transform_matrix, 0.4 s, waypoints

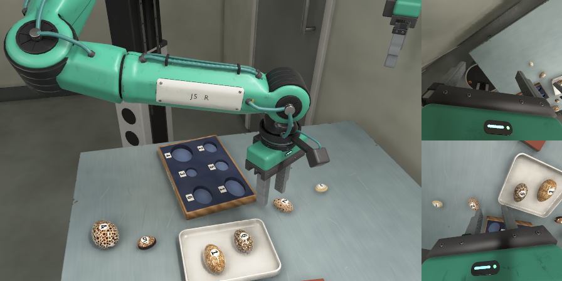R 528 -396 935, 0 0 -100, -32 -95 0, 41. L 651 -14 1108, 0 0 -100, 0 -100 0, 110. Camera 682 -893 1412, -41 71 -58, 87 50 0
right matrix: 0.946 -0.323 -0.002 0.528 -0.323 -0.946 -0.004 -0.396 0.000 0.004 -1.000 0.935; gripper: 0.041
left matrix: 1.000 0.000 -0.003 0.651 0.000 -1.000 0.002 -0.014 -0.003 -0.002 -1.000 1.108; gripper: 0.110

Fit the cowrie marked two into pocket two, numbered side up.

right matrix: 0.993 -0.119 -0.004 0.541 -0.119 -0.993 -0.004 -0.344 -0.003 0.005 -1.000 0.913
left matrix: 1.000 0.000 -0.002 0.650 0.000 -1.000 0.002 -0.014 -0.002 -0.002 -1.000 1.108
